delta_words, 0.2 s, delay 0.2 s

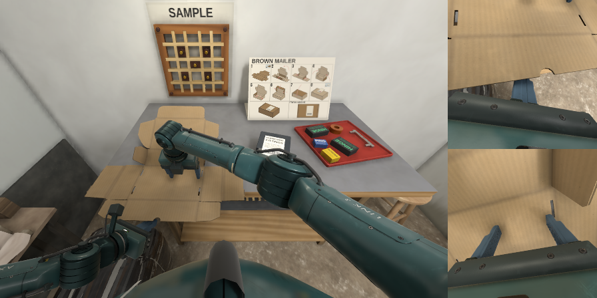R -140 485 402, 1 99 17, 100 0 -4, 85. L -224 535 250, 28 65 70, 93 0 -37, 0. Base. Head 0 42. Camera 1351, 0 67 74, 100 0 0

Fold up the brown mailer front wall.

R down 16 near 1 tipnear 1 open 1 L left 1 down 2 away 3 tipaway 0 B500500500
